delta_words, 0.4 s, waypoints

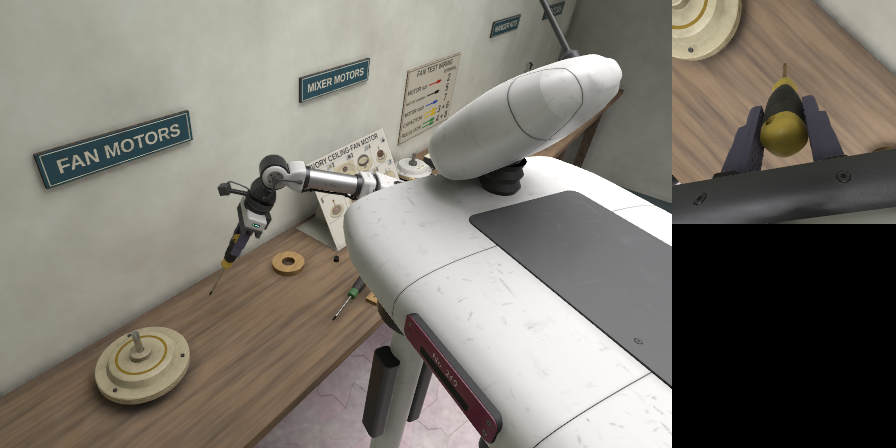R -218 696 887, -44 89 -12, -26 0 97, 33. Base. Camera 919, 3 57 82, 100 -5 0

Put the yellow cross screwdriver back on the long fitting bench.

R right 73 up 2 away 38 cw 26 tipleft 8 close 10
